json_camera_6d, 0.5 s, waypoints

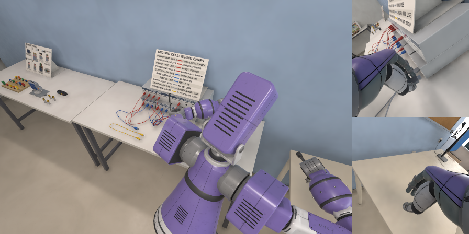R 666 311 976, 4 65 76, 99 -10 3, 25, tips 15 27 124, 24 67 125, 7 66 125, -10 41 66. L 223 -1 1420, 8 64 77, 82 39 -41, 12, tips 14 -34 124, 24 -60 125, 6 -60 125, -11 -43 56. Base. Camera 1113, -3 -72 -69
{"right": {"position": [0.666, 0.311, 0.976], "rotation": [-0.098, -0.751, 0.653, 0.994, -0.102, 0.032], "gripper": 0.025, "thumb": [0.015, 0.027, 0.124], "index": [0.024, 0.067, 0.125], "middle": [0.007, 0.066, 0.125], "ring": [-0.010, 0.041, 0.066]}, "left": {"position": [0.223, -0.001, 1.420], "rotation": [0.562, -0.664, 0.494, 0.824, 0.392, -0.410], "gripper": 0.012, "thumb": [0.014, -0.034, 0.124], "index": [0.024, -0.060, 0.125], "middle": [0.006, -0.060, 0.125], "ring": [-0.011, -0.043, 0.056]}, "base": [0.000, 0.000, 0.000]}

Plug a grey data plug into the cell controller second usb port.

{"right": {"position": [0.666, 0.311, 0.976], "rotation": [-0.098, -0.751, 0.654, 0.994, -0.102, 0.032], "gripper": 0.026, "thumb": [0.015, 0.026, 0.124], "index": [0.024, 0.066, 0.125], "middle": [0.007, 0.066, 0.125], "ring": [-0.010, 0.041, 0.066]}, "left": {"position": [0.144, -0.018, 1.426], "rotation": [0.451, -0.703, 0.550, 0.890, 0.310, -0.333], "gripper": 0.000, "thumb": [0.016, -0.054, 0.116], "index": [0.022, -0.051, 0.122], "middle": [0.006, -0.052, 0.121], "ring": [-0.011, -0.043, 0.055]}, "base": [0.000, 0.000, 0.000]}
